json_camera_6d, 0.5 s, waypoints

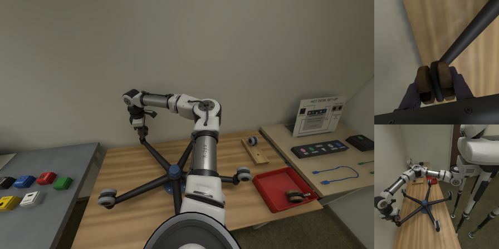R -252 46 718, -1 75 66, 18 65 -74, 44. Base. Camera 1400, 0 -75 -66
{"arm": {"position": [-0.252, 0.046, 0.718], "rotation": [0.984, -0.107, 0.141, 0.176, 0.651, -0.738], "gripper": 0.044}, "base": [0.000, 0.000, 0.000]}

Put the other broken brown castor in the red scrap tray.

{"arm": {"position": [-0.249, 0.025, 0.698], "rotation": [0.986, -0.095, 0.139, 0.167, 0.653, -0.739], "gripper": 0.034}, "base": [0.000, 0.000, -0.001]}
